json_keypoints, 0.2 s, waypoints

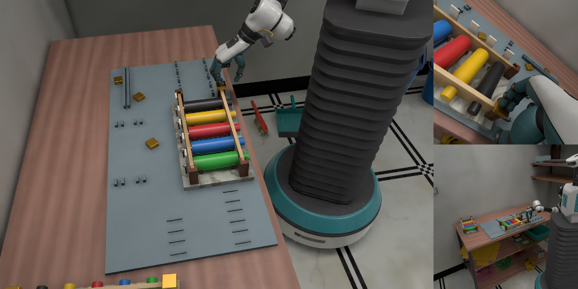R 303 -390 927, 2 2 -100, 50 -86 0, 33, tips 15 23 124, 23 71 125, 6 71 125, -10 41 64, -22 40 58. Base. Camera 1183 -110 1621, -64 -23 -73, -34 94 -1
{"arm": {"points": [300.3, -391.8, 1047.2, 289.6, -366.9, 927.4, 316.1, -412.6, 927.1], "thumb": [14.6, 22.8, 123.9], "index": [23.2, 70.5, 125.2], "middle": [5.9, 70.8, 124.7], "ring": [-9.7, 40.6, 64.2], "little": [-21.7, 39.7, 57.7]}, "base": [0.0, 0.0, 0.000]}

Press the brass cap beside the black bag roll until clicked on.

{"arm": {"points": [299.5, -391.2, 1035.4, 288.1, -365.6, 915.7, 314.9, -411.7, 915.2], "thumb": [14.8, 23.2, 123.9], "index": [23.3, 69.9, 125.3], "middle": [5.9, 71.2, 125.0], "ring": [-9.7, 40.4, 64.7], "little": [-21.3, 39.3, 58.6]}}
